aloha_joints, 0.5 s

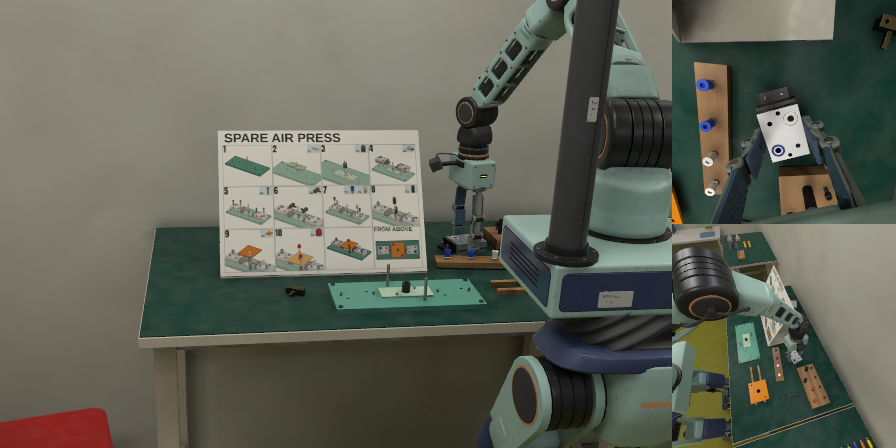R joints 7 54 20 93 -28 37 -76, 559 73 31, 1 0 -100, 97 24 1, 53. Torso joints 357. Base. Camera -1109 617 649, 93 -14 -33, -14 -99 3
[0.118, 0.939, 0.357, 1.631, -0.485, 0.654, -1.323, 0.38, 0.357, 0.000, 0.000, 0.000]

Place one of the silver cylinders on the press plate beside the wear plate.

[0.152, 0.832, 0.398, 1.672, -0.451, 0.722, -1.344, 0.30, 0.357, 0.000, 0.000, 0.000]
